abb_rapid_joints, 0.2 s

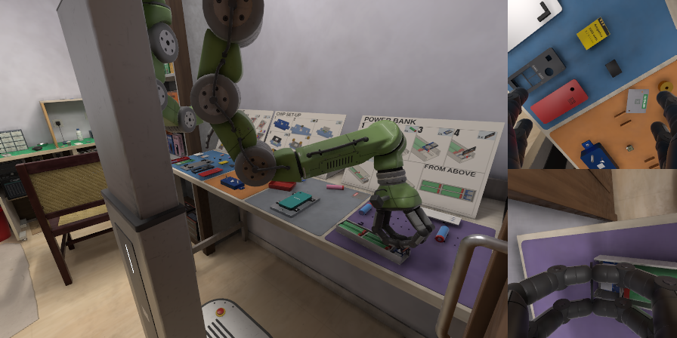R joints 45 -18 32 90 119 118 10, 271 -518 38, -17 -35 -92, 11 92 -37, 0, tips 18 -7 129, 18 7 130, -18 7 130, -18 -7 130. L joints 24 -28 72 68 119 149 -121, 411 344 138, 0 0 -100, 81 -59 0, 126, tips 18 74 147, 18 -74 147, -18 -74 147, -18 74 147. Torso joints 811. Base. Camera -280 -604 409, 65 68 -34, 71 -70 -6
T_ROB_R: MoveAbsJ [45.2,-18.2,32.4,89.6,119.0,117.5,9.9], vmax, fine, tool0;
T_ROB_R: g_MoveTo 0.0;
T_ROB_R: Set_thumb [18.5,-7.0,129.0];
T_ROB_R: Set_index [18.4,6.6,129.8];
T_ROB_R: Set_middle [-18.4,6.6,129.7];
T_ROB_R: Set_ring [-18.4,-7.4,129.8];
T_ROB_L: MoveAbsJ [23.9,-27.6,72.4,68.3,119.2,148.8,-120.8], vmax, fine, tool0;
T_ROB_L: g_MoveTo 126.1;
T_ROB_L: Set_thumb [18.4,74.0,146.6];
T_ROB_L: Set_index [18.4,-74.1,146.5];
T_ROB_L: Set_middle [-18.4,-74.1,146.5];
T_ROB_L: Set_ring [-18.4,74.1,146.5];
Set_torso [811.4];
Set_base [0.0,0.0,0.0];

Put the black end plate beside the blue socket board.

T_ROB_R: MoveAbsJ [45.1,-18.4,32.3,89.7,119.1,117.3,10.1], vmax, fine, tool0;
T_ROB_R: Set_thumb [18.5,1.9,122.7];
T_ROB_R: Set_index [18.4,-8.7,118.5];
T_ROB_R: Set_middle [-18.4,-8.8,118.6];
T_ROB_R: Set_ring [-18.4,9.0,118.6];
T_ROB_L: MoveAbsJ [24.0,-27.7,72.5,68.3,119.2,148.8,-120.9], vmax, fine, tool0;
Set_base [0.0,-0.1,0.0];
